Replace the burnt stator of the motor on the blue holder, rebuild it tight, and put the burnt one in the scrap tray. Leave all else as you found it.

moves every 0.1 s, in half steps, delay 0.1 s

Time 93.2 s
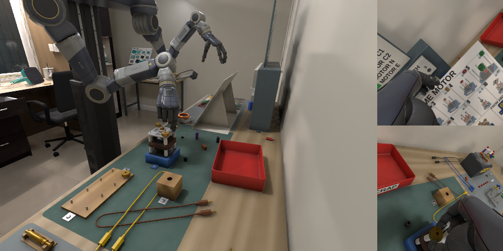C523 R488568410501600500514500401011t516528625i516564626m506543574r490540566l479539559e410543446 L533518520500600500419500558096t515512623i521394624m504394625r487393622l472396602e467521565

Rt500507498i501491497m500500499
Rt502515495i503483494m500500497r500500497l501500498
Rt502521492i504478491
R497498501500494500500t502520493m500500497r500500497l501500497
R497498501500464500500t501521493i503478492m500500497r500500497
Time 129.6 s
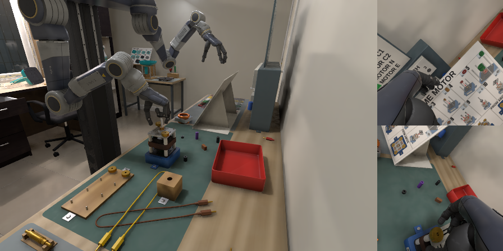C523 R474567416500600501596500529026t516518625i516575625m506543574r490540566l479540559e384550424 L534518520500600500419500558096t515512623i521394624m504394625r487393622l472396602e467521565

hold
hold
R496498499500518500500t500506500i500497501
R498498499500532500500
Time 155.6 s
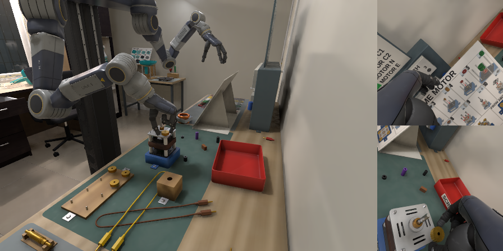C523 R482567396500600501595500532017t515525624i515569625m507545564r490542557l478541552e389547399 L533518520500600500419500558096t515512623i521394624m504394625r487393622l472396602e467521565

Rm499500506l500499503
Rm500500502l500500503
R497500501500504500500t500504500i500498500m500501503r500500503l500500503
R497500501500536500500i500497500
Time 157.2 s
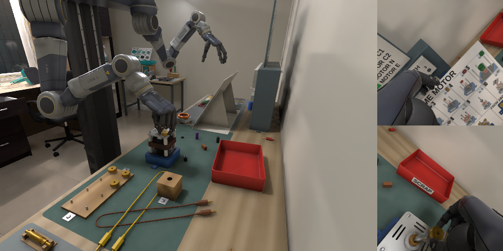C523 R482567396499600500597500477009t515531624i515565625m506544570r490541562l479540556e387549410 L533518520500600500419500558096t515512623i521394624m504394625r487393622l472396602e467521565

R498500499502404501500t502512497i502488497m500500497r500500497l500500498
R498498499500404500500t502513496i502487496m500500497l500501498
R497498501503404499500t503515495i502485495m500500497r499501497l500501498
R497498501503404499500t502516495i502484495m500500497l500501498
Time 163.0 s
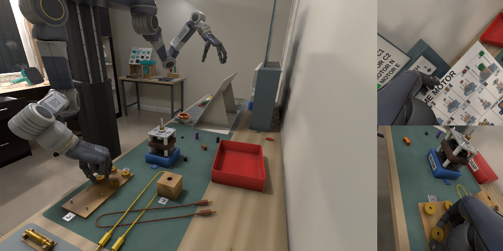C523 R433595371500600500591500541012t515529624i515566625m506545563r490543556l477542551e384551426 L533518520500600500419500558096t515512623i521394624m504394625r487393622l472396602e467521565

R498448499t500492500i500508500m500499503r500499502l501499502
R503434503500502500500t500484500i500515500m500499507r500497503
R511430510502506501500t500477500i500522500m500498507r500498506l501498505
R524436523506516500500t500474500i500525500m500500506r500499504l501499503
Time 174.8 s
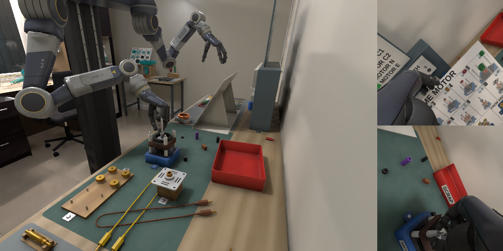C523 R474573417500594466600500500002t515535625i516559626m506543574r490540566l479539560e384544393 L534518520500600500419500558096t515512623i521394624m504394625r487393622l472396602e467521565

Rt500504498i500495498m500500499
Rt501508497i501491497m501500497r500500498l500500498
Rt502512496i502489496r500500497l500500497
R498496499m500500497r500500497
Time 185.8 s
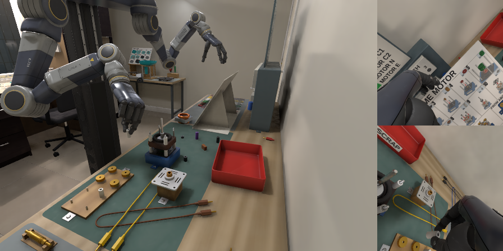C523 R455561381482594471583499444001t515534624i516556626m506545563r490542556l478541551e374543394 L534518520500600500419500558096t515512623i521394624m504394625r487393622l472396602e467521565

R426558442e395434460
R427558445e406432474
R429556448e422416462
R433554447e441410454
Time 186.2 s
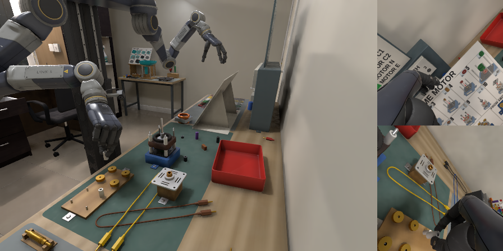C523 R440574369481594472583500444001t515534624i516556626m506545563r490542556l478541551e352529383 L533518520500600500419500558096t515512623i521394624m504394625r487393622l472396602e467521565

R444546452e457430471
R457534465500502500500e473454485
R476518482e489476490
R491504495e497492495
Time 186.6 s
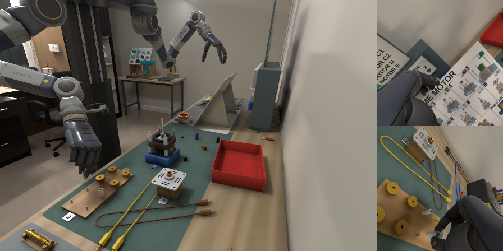C523 R429583360481594472582500443001t515534624i516556626m506545563r490542556l478541551e342514376 L533518520500600500419500558096t515512623i521394624m504394625r487393622l472396602e467521565

Rt503512497e501498498
R499498502
R500504500
R502520501
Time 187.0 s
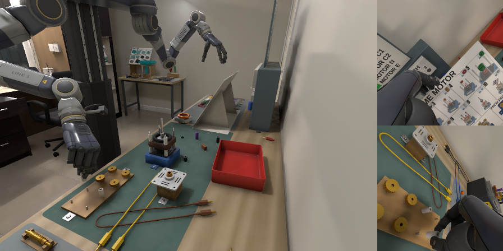C523 R429584359481594472582500443001t516534624i516556626m506545563r490542556l478541551e342513376 L533518520500600500419500558096t515512623i521394624m504394625r487393622l472396602e467521565

R504534499
R503532499
R499524502
R499518502
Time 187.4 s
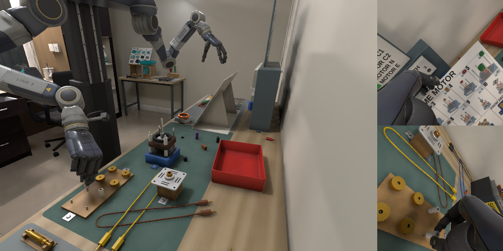C523 R430590359481594472582500443001t516534625i516556626m506545563r490542556l478541551e344516377 L533518520500600500419500558096t515512623i521394624m504394625r487393622l472396602e467521565

R497516501
R497510501
hold
hold
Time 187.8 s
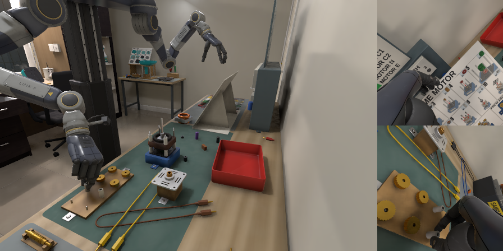C523 R430593359481594472582500443001t516534625i516556626m506545563r490542556l478541551e344517378 L533518520500600500419500558096t515512623i521394624m504394625r487393622l472396602e467521565

Rt501509497i501492497
Rt500502499i500498499
Rt500499500i500501500
R500492500t500498500i500502500
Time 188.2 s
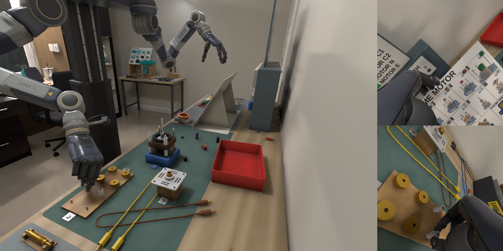C523 R430593359481594472582500443003t515533624i516557626m506545563r490542556l478541551e344517378 L533518520500600500419500558096t515512623i521394624m504394625r487393622l472396602e467521565

R501464503t501497500i500503500
R508436507502498501500t500496500i499505500m500500501r500500501
R527432521507492498500t500495500i499507500m500501503r500498503l501498503
R544440533509484497500t499498500m500499506r500498506l500498505
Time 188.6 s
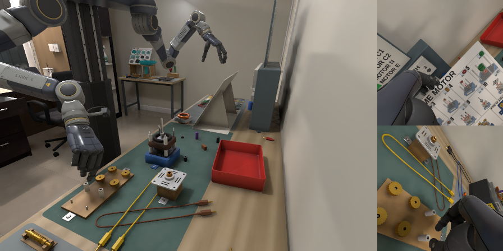C523 R431584360481594473583500444008t516530625i516561626m506545564r490542557l478541551e344515376 L533518520500600500419500558096t515512623i521394624m504394625r487393622l472396602e467521565

R562448543512478495500m500499504r500499504
R574450551514476494500m500499506
R577450554514476494500m500499505r500500502l501500502
R577452554514476494500m500499504
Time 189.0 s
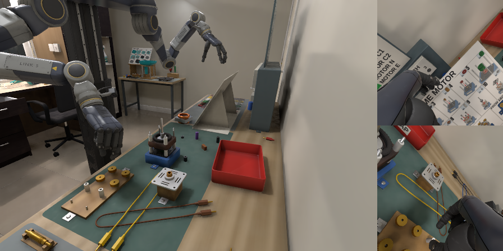C523 R446572371488597479591502458011t515528625i515565626m506544570r490541562l478539556e351513369 L533518520500600500419500558096t515512623i521394624m504394625r487393622l472396602e467521565

R575452554516474495500m500500502r500500502e567492461
R572454551516474495500m500500502r500500502l500500502e569486463
R573462549515476492500r500500502e570490472
R576474552515478492500r500500502l500500502
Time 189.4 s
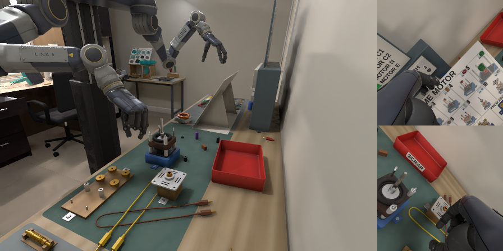C523 R463562383495599489597503477011t515528625i515566626m507543574r490540564l479539558e366512361 L533518520500600500419500558096t515512623i521394624m504394625r487393622l472396602e467521565

R579488555514476494500
R577502554514478494500
R555528539510486495500
R527552519503494497500
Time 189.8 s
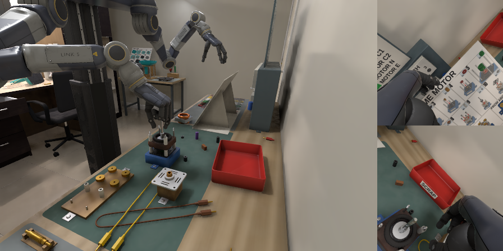C523 R480561395499600500600501493011t515528625i515566626m507543574r490540566l479539560e383513358 L534518520500600500419500558096t515512623i521394624m504394625r487393622l472396602e467521565

R508558507e506522514
R499550502
R496530501
R496510499
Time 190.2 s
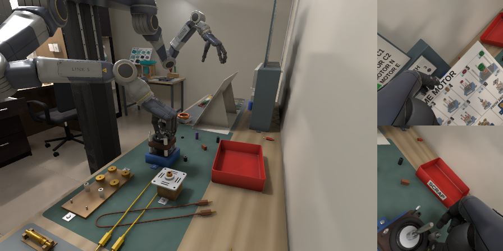C523 R482573396500600500600500495011t515528625i515566626m507543574r490540566l479539560e386518361 L533518520500600500419500558096t515512623i521394624m504394625r487393622l472396602e467521565

hold
hold
Rt500505500i500494500
R496498499
Rt500505500i501493500
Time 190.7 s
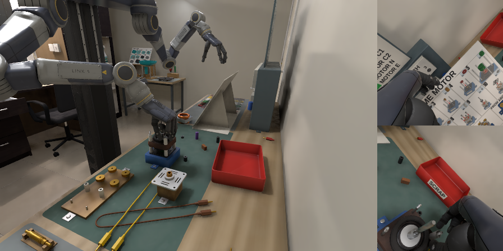C523 R482573396500600500600500495009t515529625i515564626m507543574r490540566l479539560e386518362 L534518520500600500419500558096t515512623i521394624m504394625r487393622l472396602e467521565

Rt500505500i501493500
Rt500505500i501493500
Rt500501500i500497499
Rt501505498i501493497m500500499l500500499
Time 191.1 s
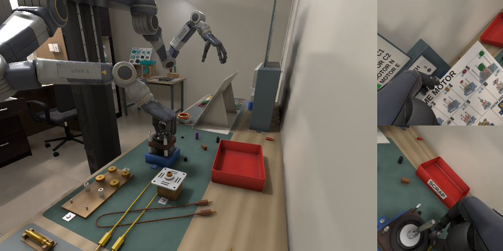C523 R482573396500600500600500495001t515534625i516558627m506543574r490540566l479539560e385518362 L534518520500600500419500558096t515512623i521394624m504394625r487393622l472396602e467521565

Rt501510497i502489496m500500497r500500497l500500497
Rt501512496i502486495l501500497
R497494501m500500497r500500497
R497472501m500500497r500500497l501501498
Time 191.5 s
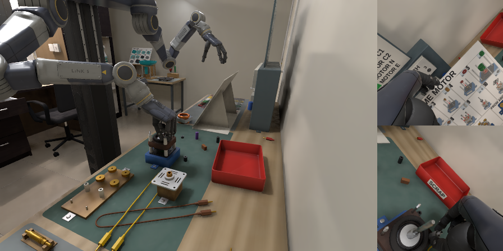C523 R482573396500600500600500495000t515535625i516557626m507543572r490540563l479539557e385518362 L534518520500600500419500558096t515512623i521394624m504394625r487393622l472396602e467521565

R497448501m500500497l501500498
R496432499m500500497r500500497l500500498
R491432495m500500497r500500497l500500498e505466478
R469456467500504500500e468468483
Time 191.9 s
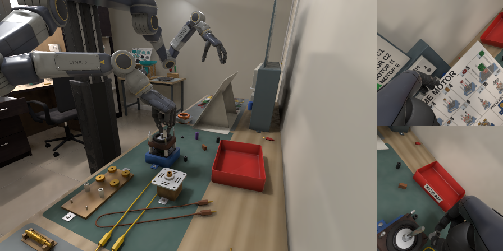C523 R482564396500600500600500495000t515535624i516557626m507543569r490540561l479539555e386515359 L534518520500600500419500558096t515512623i521394624m504394625r487393622l472396602e467521565

R445486436500508500500m500500497r500501497l500501498
R432508423502510501500
R428520422502510501500
R432532423500512500500i502488495m500501498r499501499l500501499e414486518
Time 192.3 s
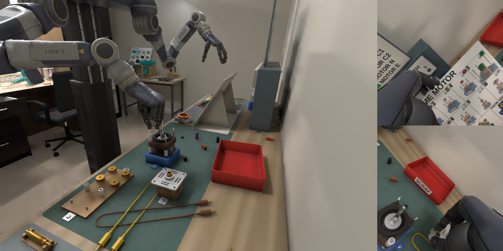C523 R473559385500600500599500490000t515535624i516556626m507544565r490541557l479540552e373510358 L534518520500600500419500558096t515512623i521394624m504394625r487393622l472396602e467521565

R435540427500512500500
R437544429499512502500
R437544429499512502500t502512496i502489496r500502499
R437546429500512500500
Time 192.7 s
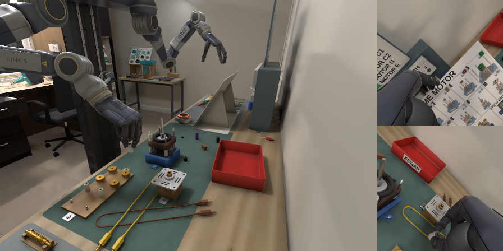C523 R459567368500600500598500481001t515535624i516556625m507545563r490542556l478541551e355508363 L533518520500600500419500558096t515512623i521394624m504394625r487393622l472396602e467521565

R437546429500512500500e456482519
R437544429498512499500e464478514
R439542430498510499500e472480510
R446536440500508500500e481484506
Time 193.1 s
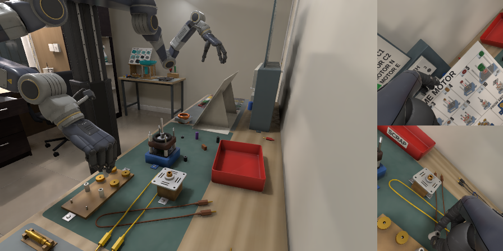C523 R445577353500600500596500472001t515535624i516556625m507545563r490543556l478541551e346504367 L533518520500600500419500558096t515512623i521394624m504394625r487393622l472396602e467521565

R458528453500508500500e491488503
R476516476
hold
hold
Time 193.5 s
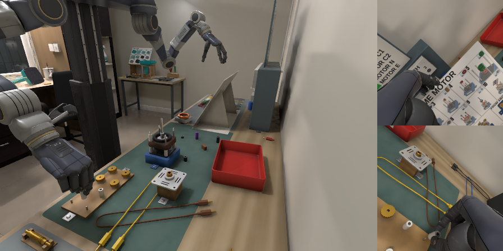C523 R437584342500600500595500467001t515535624i516556625m507545563r490543556l478541551e343501368 L533518520500600500419500558096t515512623i521394624m504394625r487393622l472396602e467521565

hold
hold
hold
R501498503
hold
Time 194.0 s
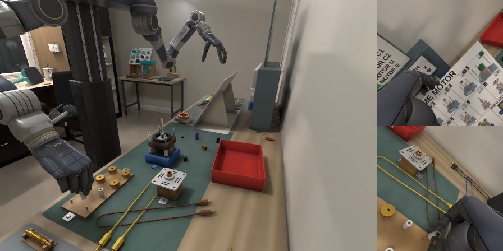C523 R437583342500600500595500467001t515535624i516556625m507545563r490543556l478541551e343501368 L533518520500600500419500558096t515512623i521394624m504394625r487393622l472396602e467521565

hold
hold
R498518499
R499536497
R500536500
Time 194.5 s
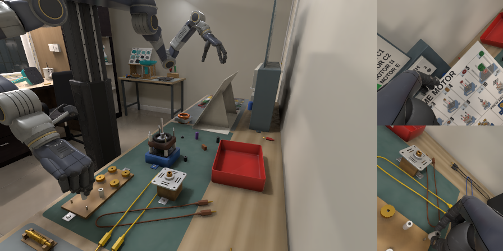C523 R437585342500600500595500467001t515535624i516556625m507545563r490543556l478541551e343502368 L533518520500600500419500558096t515512623i521394624m504394625r487393622l472396602e467521565

R499526502
R497520501
R497516501
hold
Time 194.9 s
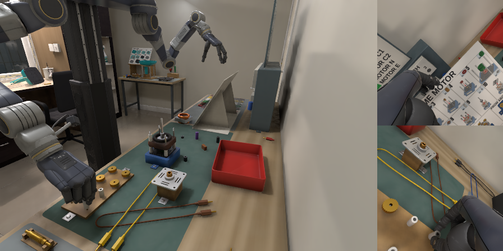C523 R437592342500600500595500467001t515535624i516556625m507545563r490543556l478541551e345506369 L533518520500600500419500558096t515512623i521394624m504394625r487393622l472396602e467521565

R500502500
hold
hold
Rt501509497i501491497
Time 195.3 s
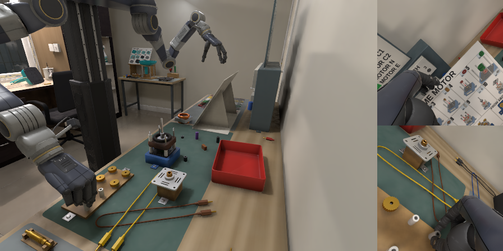C523 R437593342500600500595500467001t515535624i516556625m507545563r490543556l478541551e346506369 L533518520500600500419500558096t515512623i521394624m504394625r487393622l472396602e467521565

Rt500503499i500497499
Rt500499500i500501500
R497494501t500498500i500502500
R500464506t500497500i500503500
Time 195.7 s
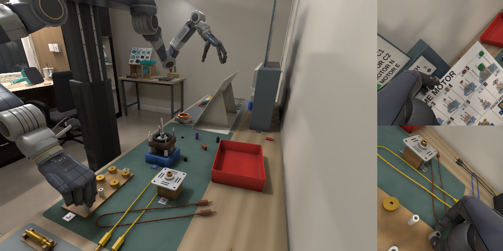C523 R437593342500600500595500467002t515534624i516557626m507545563r490543556l478541551e346506369 L533518520500600500419500558096t515512623i521394624m504394625r487393622l472396602e467521565

R504434514500502500500t500496500i499504500
R517432537500506500500t500495500i499506500m500500502r500498504l500499502
R530442562502512501500t500497500m500499507r500499503l501498505
R542450579500516500500i500503500r500498506l500499504
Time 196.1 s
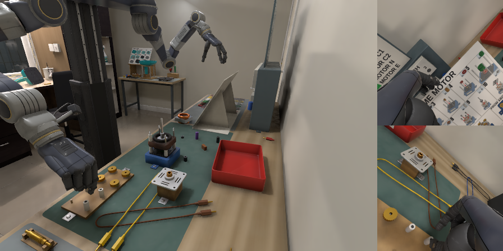C523 R439582346500600500594500466009t515529624i515562626m507545564r490543557l478541552e342505370 L533518520500600500419500558096t515512623i521394624m504394625r487393622l472396602e467521565

R544454586500518500500m500500503
R545456588500518500500m500500502r500500504l500500502
R547458589500518500500m499500502r500500502e551562512
R545458588500518500500r500500502
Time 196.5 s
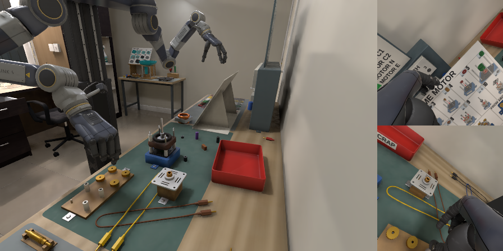C523 R448572364500600500589500454011t515528624i515565626m507544570r490541563l478540556e346518377 L533518520500600500419500558096t515512623i521394624m504394625r487393622l472396602e467521565

R545456588500520500500m500500502r500500502l500500502
R545460588499520502500m500500502r500500502
R543468588499520502500m500500502
R544482590500518500500m500500502r500499501l501500501
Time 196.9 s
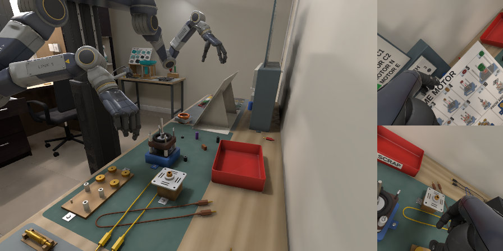C523 R459563383500600500581500441011t515528624i515565626m506543572r490541565l478540558e363532380 L533518520500600500419500558096t515512623i521394624m504394625r487393622l472396602e467521565

R543498589500516500500
R529528566l501499501
R514554536500504500500e510508514
R503558511
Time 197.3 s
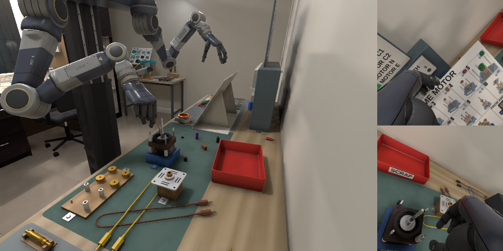C523 R467563401500600500574500432011t515528624i515565626m506543574r490540566l479539560e381542388 L534518520500600500419500558096t515512623i521394624m504394625r487393622l472396602e467521565

R497550501
R496528499
R498510499
hold
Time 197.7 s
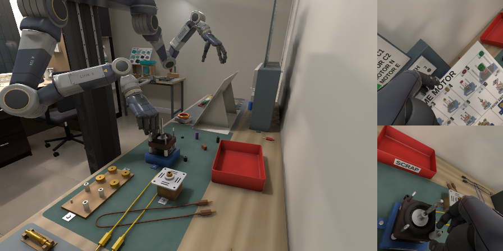C523 R468573402500600500573500432011t515528624i515565626m506543574r490540566l479539560e379541388 L533518520500600500419500558096t515512623i521394624m504394625r487393622l472396602e467521565

R497498501
Rt500504500i500495500
R496498499t500505500i500494500
Rt500505500i500494500
